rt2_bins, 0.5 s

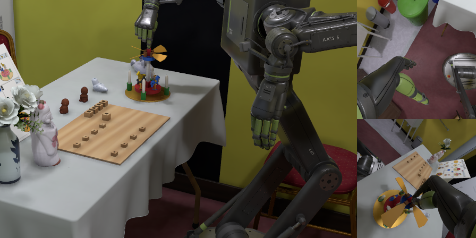R 260 -507 946, 2 1 -100, 45 89 1, 0, tips 14 40 125, 17 51 125, 6 44 68, -10 41 61, -21 40 56. L 139 433 1028, -46 -32 -83, -68 -47 56, 96, tips 15 12 123, 21 -106 124, 4 -106 125, -13 -107 122, -28 -104 102. Base. Camera 721 1685 1635, -24 -88 -41, -97 24 6

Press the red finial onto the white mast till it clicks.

0 132 127 138 128 125 128 255 128 128 128 128 129 129 128 128 128 128 128 128 128 128 128 129 126 129 128 128 128 0 128 128 128 128 128 128 128 128 128 128 128 128 128 128 128 128 128 128
